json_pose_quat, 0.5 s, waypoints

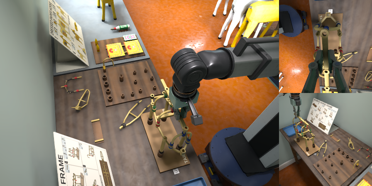R 632 4 302, -10 0 -99, 99 0 -10, 11. Base. Camera 884 317 884, -20 -59 -79, -96 29 3
{"arm": {"position": [0.632, 0.004, 0.302], "rotation": [0.036, -0.706, -0.707, 0.038], "gripper": 0.011}, "base": [0.000, 0.000, 0.000]}

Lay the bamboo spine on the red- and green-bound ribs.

{"arm": {"position": [0.632, 0.004, 0.284], "rotation": [0.030, -0.704, -0.708, 0.034], "gripper": 0.000}}
